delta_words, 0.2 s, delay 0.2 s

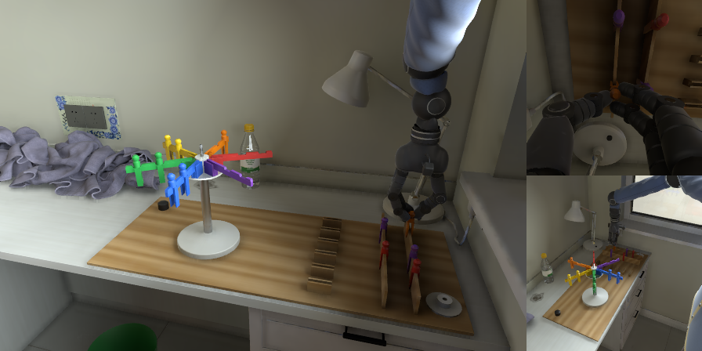R 352 450 778, 0 100 0, -96 0 26, 1, tips 0 -14 175, 15 15 178, -15 4 175. Base. Camera 558, -1 41 91, 100 1 0

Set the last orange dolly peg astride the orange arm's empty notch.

R left 45 up 87 away 12 tipaway 0 close 1t500507498i500490497m500501500 B500500500
